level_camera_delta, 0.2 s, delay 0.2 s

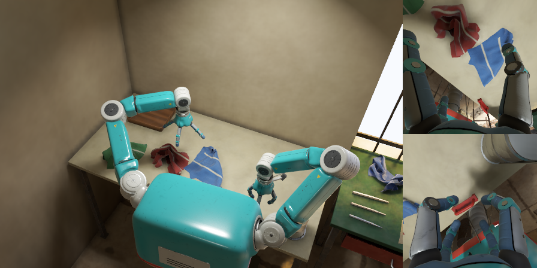R 246 1285 902, 0 100 -1, -40 -1 -91, 55, tips 0 -34 123, 34 0 123, 0 34 123, -34 0 123. L -80 1222 1220, 0 100 0, 36 0 93, 126, tips 0 73 123, 96 0 109, 0 -73 123, -96 0 109. Base. Camera 1460, 0 71 71, 100 0 0

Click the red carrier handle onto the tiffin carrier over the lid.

R473521499500475500501t500500500i500500500m500501500r500500500 L499500499500500500500t500500500i500500500m500501500r500500500 B500500500
